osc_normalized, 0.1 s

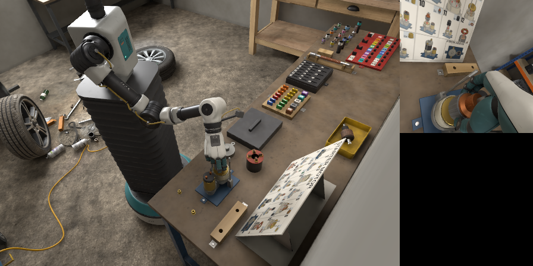R 537 -338 136, -1 1 -100, 31 -95 -1, 42, tips 15 16 124, 25 73 125, 7 74 125, -10 43 56, -22 42 51. Base. Camera 684 -927 970, -23 64 -73, 97 24 -10

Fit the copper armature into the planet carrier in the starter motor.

[0.000, 0.000, 0.000, 0.000, 0.000, 0.000, 0.00, 0.000, -0.015, 0.000, 0.000, 0.015, 0.000, 0.001, 0.015, 0.000, 0.000, 0.000, 0.000, 0.000, 0.000, 0.000, 0.000, 0.000, 0.000]
